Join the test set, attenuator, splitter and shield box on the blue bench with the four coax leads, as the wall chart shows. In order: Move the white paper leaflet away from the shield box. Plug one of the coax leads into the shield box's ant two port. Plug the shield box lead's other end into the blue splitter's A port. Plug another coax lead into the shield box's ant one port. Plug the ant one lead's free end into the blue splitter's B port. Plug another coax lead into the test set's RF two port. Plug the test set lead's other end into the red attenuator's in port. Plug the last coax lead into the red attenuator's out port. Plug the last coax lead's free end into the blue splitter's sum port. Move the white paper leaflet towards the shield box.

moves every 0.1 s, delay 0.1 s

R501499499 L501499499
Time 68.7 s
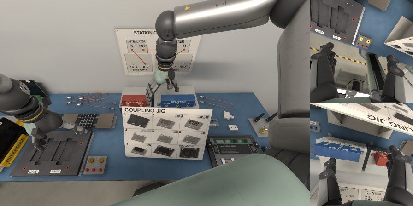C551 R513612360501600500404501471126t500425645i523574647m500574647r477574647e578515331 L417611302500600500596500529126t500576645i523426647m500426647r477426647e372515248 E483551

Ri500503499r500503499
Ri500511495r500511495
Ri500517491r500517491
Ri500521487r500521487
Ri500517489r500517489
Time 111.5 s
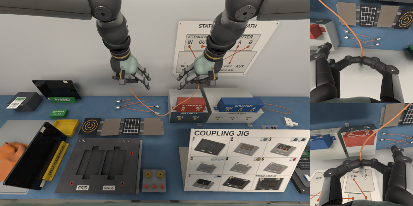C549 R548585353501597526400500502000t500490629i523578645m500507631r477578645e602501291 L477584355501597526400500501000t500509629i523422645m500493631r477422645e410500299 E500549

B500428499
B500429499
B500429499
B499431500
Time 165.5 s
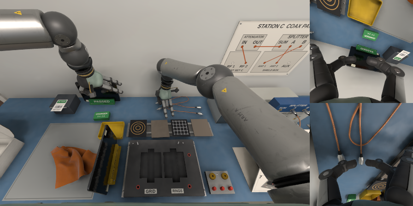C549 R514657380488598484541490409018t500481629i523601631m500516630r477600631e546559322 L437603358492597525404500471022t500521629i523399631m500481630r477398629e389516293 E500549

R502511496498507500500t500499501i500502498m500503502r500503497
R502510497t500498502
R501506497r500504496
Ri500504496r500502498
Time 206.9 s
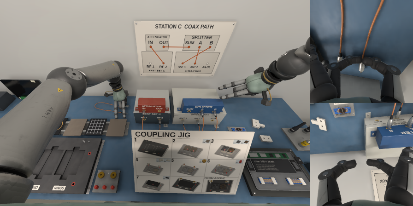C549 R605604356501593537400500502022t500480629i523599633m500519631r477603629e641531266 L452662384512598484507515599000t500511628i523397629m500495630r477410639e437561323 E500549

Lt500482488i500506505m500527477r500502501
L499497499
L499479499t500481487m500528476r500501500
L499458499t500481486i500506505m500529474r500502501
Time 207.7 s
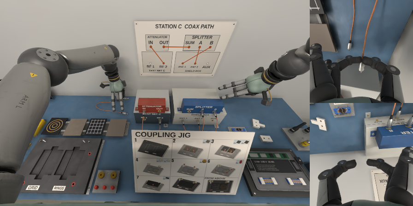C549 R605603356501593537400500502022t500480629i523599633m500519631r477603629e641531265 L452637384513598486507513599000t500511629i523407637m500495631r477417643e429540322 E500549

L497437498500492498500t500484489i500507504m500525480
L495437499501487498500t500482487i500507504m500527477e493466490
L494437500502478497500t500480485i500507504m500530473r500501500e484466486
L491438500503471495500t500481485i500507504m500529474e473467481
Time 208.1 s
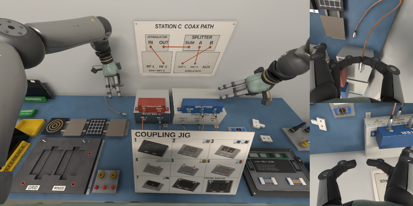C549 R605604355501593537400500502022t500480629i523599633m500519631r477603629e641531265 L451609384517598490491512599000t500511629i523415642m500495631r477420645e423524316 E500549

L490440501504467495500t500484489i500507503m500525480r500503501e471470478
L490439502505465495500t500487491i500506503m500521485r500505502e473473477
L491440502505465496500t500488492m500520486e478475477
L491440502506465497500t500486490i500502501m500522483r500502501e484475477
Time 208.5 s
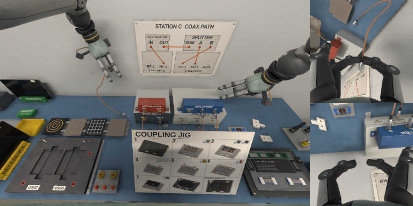C549 R605603356501593537400500502022t500480629i523599633m500519631r477603629e641531265 L448586386525597505451508587000t500511629i523422645m500495631r477423645e412514308 E500549

L491441502506466498500t500484488m500525479r500499500e492473478
L488448502506468499500t500482486i500499499m500528476r500498499e499476481
L482459503505474499500t500480485m500530473e500483487
L477472503504480499500t500478482m500532469e499491492
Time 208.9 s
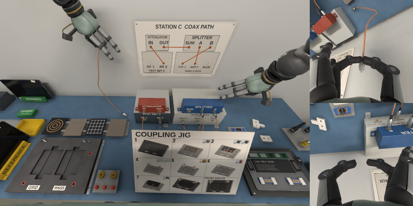C549 R605604356501593537400500502022t500480629i523599633m500519631r477603629e641531266 L444561388520595526415504553000t500511629i523424646m500495631r477424646e407503298 E500549

L478484503502487500500t500480484m500530472e500495496
L481493502501492500500t500482487i500503501m500527477r500503501e501496497
L482496501501495500500t500486490i500506502m500523483r500506502e500495495
L480496500501495501500t500489493i500504502m500518488r500504501
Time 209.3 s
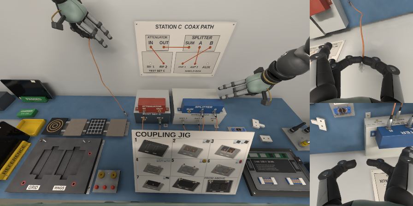C549 R605604356501593537400500502022t500480629i523599633m500519631r477603629e641531266 L434553390514593533405503532000t500511629i523424646m500495631r477424646e405499293 E500549

L477496501502494501500i500500501m500518487r500499500
L474498502502494500500i500497499
L470500502501495500500
L469500502501495500500i500498498r500498499
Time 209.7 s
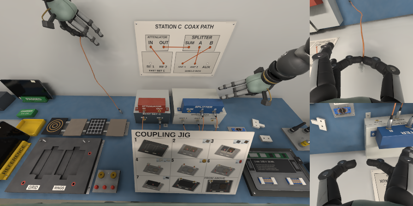C549 R605604356501593537400500502022t500480629i523599633m500519631r477603629e641531266 L425552391511593536403502525000t500511630i523425647m500495631r477425646e403499292 E500549

L468500503501494501500
L469499502501494501500
L470499502501494500500
L469500502501494500500
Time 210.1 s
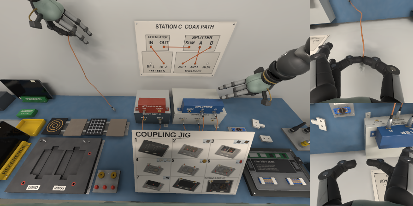C549 R605604356501593537400500502022t500480629i523599633m500519631r477603629e641531266 L412552393507592538401501517000t500511630i523424645m500495631r477423646e401500292 E500549

L468503500501493501500
L472506497501492501500
L488511491500493501500e489503493
L510517484499496501500e487502490
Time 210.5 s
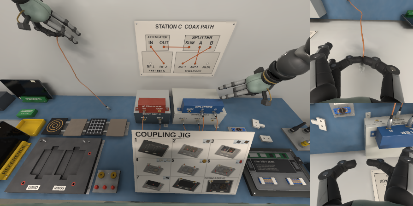C549 R605604356501593537400500502022t500480629i523599633m500519631r477603629e641531265 L398554393502592540400500505000t500511630i523424645m500495631r477423645e396502290 E500549

L531522478498498501500e487504491
L544524475497499500500e491505495
L549524474496500500500e496504499
L550526474496501500500i500499500r500499500e500504503
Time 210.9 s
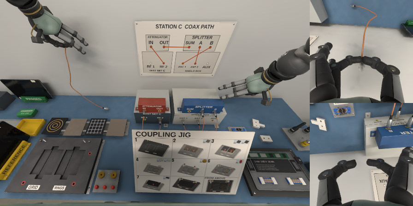C549 R605603356501593537400500502022t500480629i523599633m500519631r477603629e642531266 L410562386500593537400499502000t500511630i523424645m500495631r477423645e392504287 E500549

L551526474496501500500e503504507
L550526474496500500500t500487491m500520485e507502510
L551526473496500500500t500488492m500519487r500501500e510501512
L550526473496501499500t500487491m500520485e513502514
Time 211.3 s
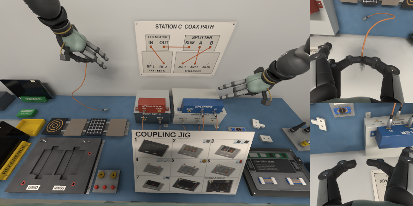C549 R605604356501593537400500502022t500480629i523599633m500519631r477603629e641531266 L432574375500595532400499503000t500511630i523422645m500495631r477422645e392505288 E500549

L549525474496501499500e516503516
L550525474496501500500t500488492m500519487e521503519
L550526474496501500500m500518487e525502520
L549526474497500500500t500487491m500520485r500499500e527503520
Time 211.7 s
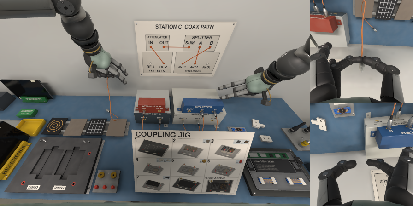C549 R605604356501593537400500502022t500480629i523599633m500519631r477603629e641531266 L454586364500596527400499504000t500511630i523422645m500495632r477423645e399505295 E500549

L549525474497500499500e530505521
L549525474496501499500e533506522
L548525475496501500500t500488492m500519487r500501500
L548525475497500500500m500518487
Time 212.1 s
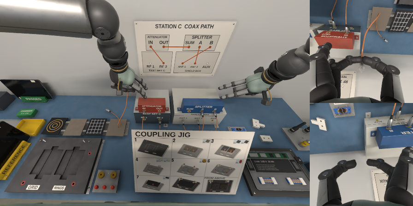C549 R605603356501593537400500502022t500480629i523599633m500519631r477603629e641531266 L476597353500598522400499504000t500511630i523422645m500495631r477422645e412507304 E500549

L544523477497500499500
L540522479497501499500t500487491m500520485r500499500
L537526480497501500500e537513514
L535532481497500500500t500488492m500518487e538517514
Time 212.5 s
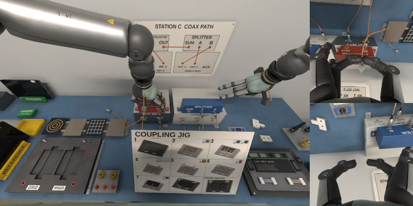C549 R605604356501593537400500502022t500480629i523599633m500519631r477603629e641531266 L496608343500599517400499505000t500511630i523422645m500495632r477423645e428511312 E500549

L527539485497500500500e531524514
L516541491497500499500e520527512
L505538496497501499500t500487491m500520485
L500529499
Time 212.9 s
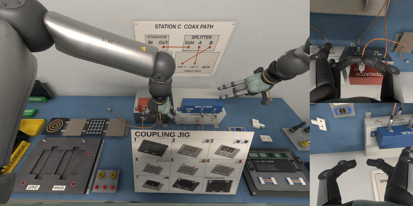C549 R604604356501593537400500502022t500480629i523599633m500519631r477603629e640531266 L508624337500599512400499505000t500511630i523422645m500495632r477422645e442520318 E500549

L498515499
L499504499500500500500t500488492m500518487
hold
hold
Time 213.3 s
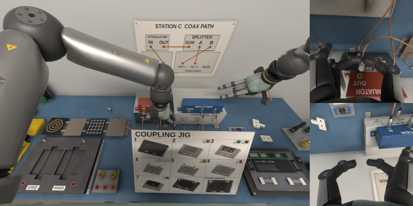C549 R605603356501593537400500502022t500480629i523599633m500519631r477603629e641531266 L508632336500599510400500506000t500511630i523422645m500495632r477422645e443526320 E500549

hold
hold
L499499500
L499499500
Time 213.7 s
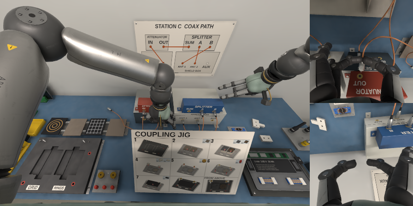C549 R605603356501593537400500502022t500480629i523599633m500519631r477603629e641531266 L508632337500599510400499506000t500511630i523422645m500495632r477422645e443526320 E500549

hold
hold
L500499504498499499500
L501498509495499499500
L502498512494499499500
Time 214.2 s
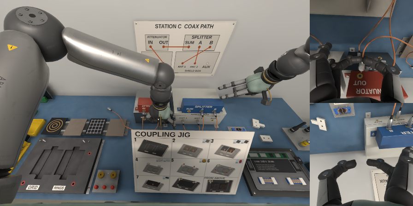C549 R605603356501593537400500502022t500480629i523599633m500519631r477603629e641531266 L508632338500600509400500505000t500511630i523422645m500495632r477422645e443526320 E500549

L502498512495499500500
L500498510
L499499507
L499499505t500487491m500520485
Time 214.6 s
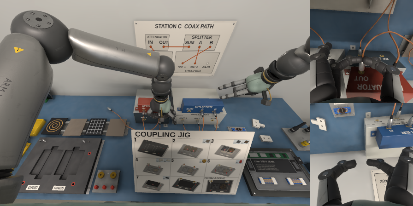C549 R605603356501593537400500502022t500480629i523599633m500519631r477603629e641531266 L509632342500600502400500504000t500511630i523422645m500495632r477422645e445527320 E500549

Lt500485489m500523482
Lt500483488m500525479
Lt500481486m500528476
Lt500479483m500531470
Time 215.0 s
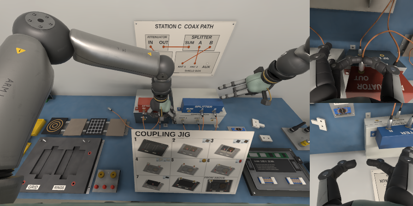C549 R605603356501593537400500502022t500480629i523599633m500519631r477603629e641531266 L509632343500600502400500504000t500511630i523422645m500495632r477422645e445528321 E500549

L499496504t500478481m500532468
L500494505502500500500
L500493506
L500492507
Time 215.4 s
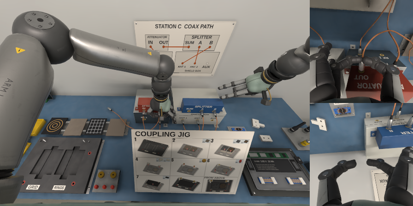C549 R605603356501593537400500502022t500480629i523599633m500519631r477603629e641531266 L509631344500600502400500504000t500511630i523422645m500495632r477422645e445527321 E500549

L500492508
L500493508502500499500
L499494508
L499494510t500477481m500533467
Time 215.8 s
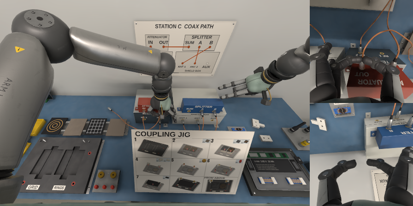C549 R605603356501593537400500502022t500480629i523599633m500519631r477603629e641531266 L510630345500600502400500505000t500511630i523422645m500495632r477422645e445527320 E500549

hold
hold
Lt500476480m500534466
hold
L499495509
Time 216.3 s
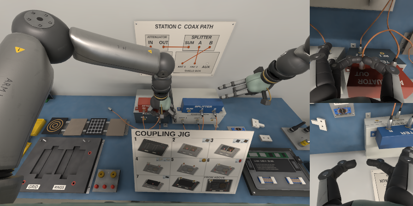C548 R605603356501593537400500502022t500480629i523599633m500519631r477603629e641531267 L510630345501600502400501505000t500511631i523422645m500495633r477422645e445527321 E500549

L499496506
L499497503
L499498500e502496499
L499498497502500500500
hold
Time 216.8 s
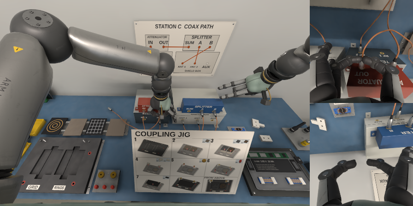C549 R605604356501593537400500502022t500480629i523599633m500519631r477603629e641531266 L510630345501600503400501504000t500511631i523422645m500495633r477422645e445527320 E500549

hold
hold
L499498498t500478481i500497499m500532469r500498499
L499499497t500490491i500489495m500516484r500488494
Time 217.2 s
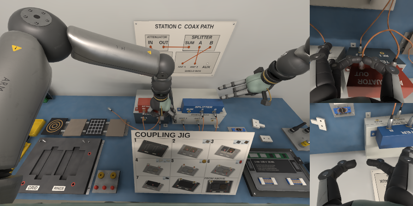C549 R605604356501593537400500502022t500480629i523599633m500519631r477603629e641531265 L510630344501600504400501504000t500511631i523422645m500495633r477422645e445526319 E500549

Lt500504496i500480488m500495495r500481488
L499499496t500510499i500482488m500486498r500484490
L499498496t500512500i500485489m500485499r500487491
L499494496t500509500i500491493r500490492
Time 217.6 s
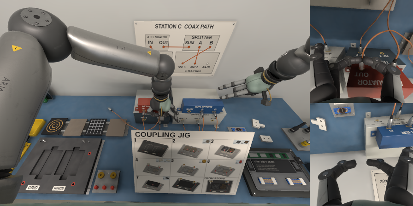C549 R605604356501593537400500502022t500480629i523599633m500519631r477603629e641531265 L510630343501600504400501504010t500515629i523404634m500488630r477405635e445526320 E500549

L499480495500499500500t500504499m500496500r500494495
L498465494500498500500t500501499
L494465496500496500500m500501500
L487474501501494500500
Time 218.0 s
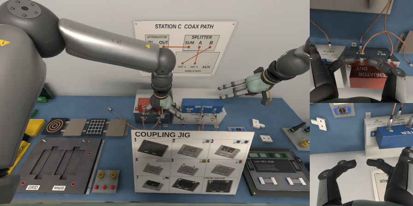C549 R604604356501593537400500502022t500480629i523599633m500519631r477603629e641531266 L509622342501600504400501503023t500521628i523397629m500480630r477398630e443522318 E500549

L472484511501491500500t500499501e480490495
L457490519501489500500
L446495524501487500500
L442498525501487500500
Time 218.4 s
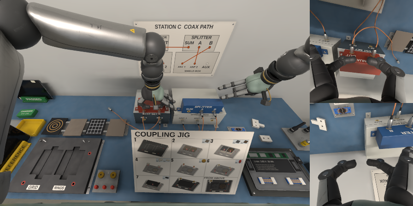C549 R604604356501593537400500502022t500480629i523599633m500519631r477603629e640531266 L498614347500600506400501490022t500521629i523397629m500481630r477398630e433517316 E500549

L442499525502487500500e465502492
L442499525502487500500e468502491
L442499526502487501500e471503491
L442499526502487501500e474505491
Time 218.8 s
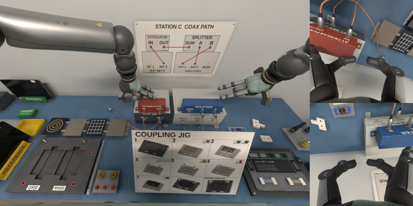C549 R605604356501593537400500502022t500480629i523599633m500519631r477603629e641531266 L470614360499600508405501469022t500520629i523397629m500481630r477398630e413518311 E500549

L442500526502487500500e477506492
L443502525502487500500e480507493
L445510524502486500500e485511497
L451521521502485501500
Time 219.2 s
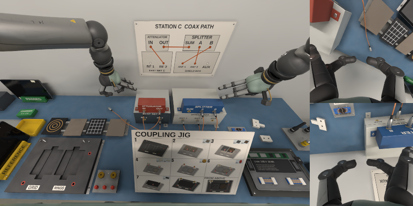C549 R605604356501593537400500502022t500480629i523599633m500519631r477603629e641531266 L448614370497600509412502453022t500520629i523397629m500481630r477398630e405520308 E500549

L464536515502484501500
L479548509502485501500
L490555504502487501500
L497555500502488501500e507532512
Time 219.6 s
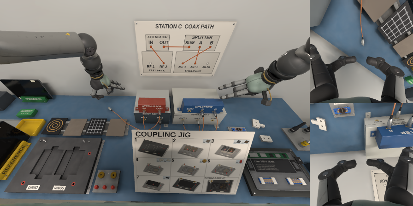C549 R605603356501593537400500502022t500480629i523599633m500519631r477603629e641531266 L432629377494599510425502434022t500520629i523397629m500481630r477398630e402530310 E500549

L500546498502490501500e507526509
L501533499502493500500e507520507
L500518499
hold
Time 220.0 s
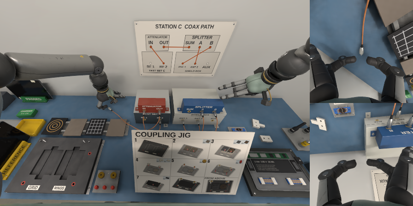C549 R605604356501593537400500502022t500480629i523599633m500519631r477603629e641531265 L431650377491599511436503423022t500520629i523397629m500481630r477398630e404541313 E500549

L500499498500500500500
hold
L500501499t500499500m500501500
L500509499t500499499m500502499
